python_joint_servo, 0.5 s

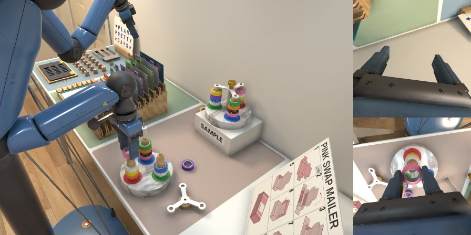R joints 8 -36 143 0 -107 -10, 208 -233 1016, 0 0 -100, -4 100 0, 43. L joints 15 20 115 0 -108 -40, 574 349 1165, 44 11 -89, 36 89 29, 94. Torso joints 832. Base. Camera -50 -795 1573, 50 64 -58, 79 -61 1
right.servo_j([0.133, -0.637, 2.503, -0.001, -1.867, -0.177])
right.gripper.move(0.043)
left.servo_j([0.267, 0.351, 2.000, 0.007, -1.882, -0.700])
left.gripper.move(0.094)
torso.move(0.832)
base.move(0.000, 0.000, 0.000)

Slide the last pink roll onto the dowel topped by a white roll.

right.servo_j([0.134, -0.651, 2.396, 0.000, -1.746, -0.178])
right.gripper.move(0.038)
